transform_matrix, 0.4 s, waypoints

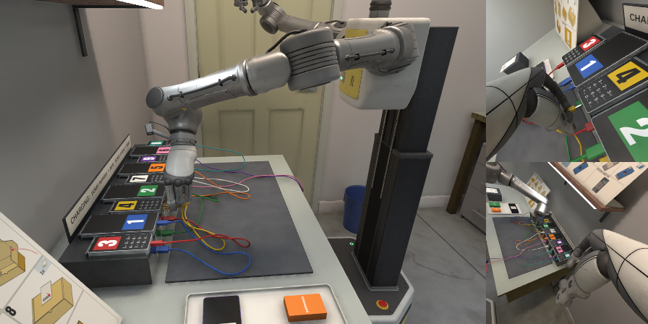R 478 -169 519, -13 12 -98, 72 69 -1, 12, tips 16 31 122, 18 71 124, 7 47 80, -11 44 71. L 671 477 78, 5 0 -100, 10 -100 0, 0, tips 18 -42 122, 20 -61 123, 7 -49 68, -11 -47 60. Base. Camera 516 1117 487, -1 -91 -41, -100 1 0
right matrix: -0.682 0.720 -0.126 0.478 0.710 0.694 0.123 -0.169 0.176 -0.006 -0.984 0.519; gripper: 0.012; thumb: 0.016 0.031 0.122; index: 0.018 0.071 0.124; middle: 0.007 0.047 0.080; ring: -0.011 0.044 0.071
left matrix: 0.994 0.096 0.052 0.671 0.096 -0.995 0.004 0.477 0.052 0.001 -0.999 0.078; gripper: 0.000; thumb: 0.018 -0.042 0.122; index: 0.020 -0.061 0.123; middle: 0.007 -0.049 0.068; ring: -0.011 -0.047 0.060
base: 0.000 0.000 0.000

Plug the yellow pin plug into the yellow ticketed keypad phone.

right matrix: -0.682 0.720 -0.126 0.478 0.710 0.694 0.123 -0.169 0.176 -0.005 -0.984 0.519; thumb: 0.017 0.030 0.122
left matrix: 0.994 0.096 0.054 0.677 0.096 -0.995 0.004 0.477 0.054 0.001 -0.999 0.077; thumb: 0.019 -0.064 0.110; index: 0.023 -0.040 0.111; middle: 0.007 -0.048 0.068; ring: -0.011 -0.046 0.060
